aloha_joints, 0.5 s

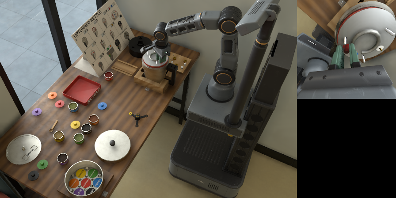R joints -8 0 120 -1 60 -48, 404 44 203, -1 -2 -100, 83 -56 0, 17. Torso joints 432. Base. Camera -59 1211 1420, 26 -57 -78, -91 -42 0
[-0.137, 0.008, 2.088, -0.017, 1.056, -0.836, 0.18, 0.432, 0.000, 0.000, 0.000]

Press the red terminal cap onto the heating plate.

[-0.134, -0.013, 2.074, -0.012, 1.084, -0.842, 0.00, 0.432, 0.000, 0.000, 0.000]
